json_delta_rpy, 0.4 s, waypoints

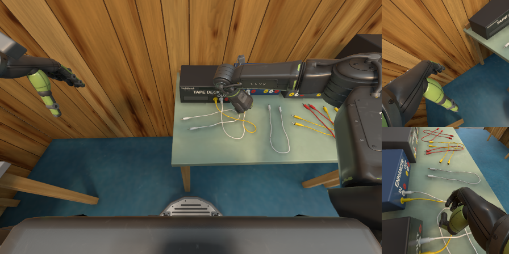R 549 -221 884, 49 -6 -87, -46 -87 -20, 7, tips 18 31 106, 18 63 108, 6 44 74, -10 40 66, -22 39 60. L 381 342 1077, 0 0 -100, -100 0 0, 96, tips 15 12 123, 21 -106 124, 4 -106 125, -13 -107 122, -28 -104 102. Base. Head 0 54. Camera 95 2 1327, 59 0 -81, 0 -100 0

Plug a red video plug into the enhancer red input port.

{"right": {"position": {"x": -20.0, "y": -40.0, "z": 0.0}, "rotation": {"roll": -1.6, "pitch": 1.7, "yaw": -16.3}, "thumb": {"thumb_x": 0.0, "thumb_y": 0.1, "thumb_z": 0.0}, "index": {"index_x": -0.3, "index_y": 0.3, "index_z": 0.0}, "middle": {"middle_x": -0.1, "middle_y": 0.3, "middle_z": -0.2}, "ring": {"ring_x": -0.1, "ring_y": 0.2, "ring_z": -1.1}, "little": {"little_x": 0.1, "little_y": -0.2, "little_z": -0.1}}, "left": {"position": {"x": -0.1, "y": -0.6, "z": 0.3}, "rotation": {"roll": -0.2, "pitch": 0.3, "yaw": 0.0}}, "base": {"forward": 0.2, "left": 0.1, "turn_left": 0.0}, "head": {"pan": -0.1, "tilt": 0.0}}
